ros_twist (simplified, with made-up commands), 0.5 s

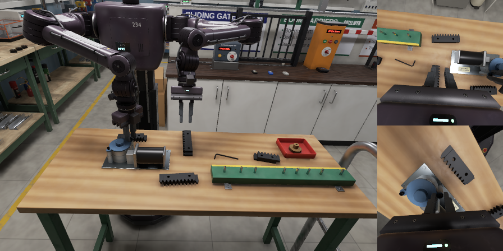R 445 37 78, 0 0 -100, -82 57 0, 19. L 452 250 168, 37 0 -93, 0 -100 0, 22. Base. Camera 1147 228 587, -84 4 -54, 2 100 5

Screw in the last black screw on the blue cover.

right_twist: {linear: {x: 0.004, y: -0.004, z: 0.040}, angular: {x: 0.00, y: 0.00, z: 0.28}}
right_gripper: {position: 0.019}
left_twist: {linear: {x: 0.000, y: 0.000, z: 0.000}, angular: {x: 0.00, y: 0.00, z: 0.00}}
left_gripper: {position: 0.022}
cmd_vel: {linear: {x: 0.000, y: 0.000}, angular: {z: 0.000}}
